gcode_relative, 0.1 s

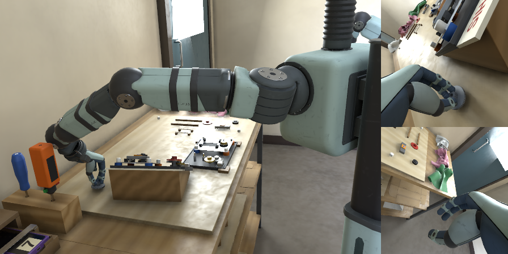R 374 -406 202, 0 0 -100, 100 1 0, 27, tips 12 19 104, 20 60 106, 5 59 106, -8 34 55. L 512 473 37, -4 4 -100, -44 90 5, 5, tips 12 -29 104, 20 -48 106, 6 -44 105, -8 -34 51. Base. Camera -397 737 527, 77 -53 -35, -58 -81 -6

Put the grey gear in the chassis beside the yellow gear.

T1 G91 G1 X0.0 Y0.0 Z0.0 A0.0 B0.0 C0.0 S27.1
T2 G91 G1 X0.5 Y0.5 Z4.9 A0.0 B0.0 C0.0 S0.0
T2 M100 (thumb) 0.0 1.1 1.0
T2 M100 (ring) 0.0 0.0 -1.6
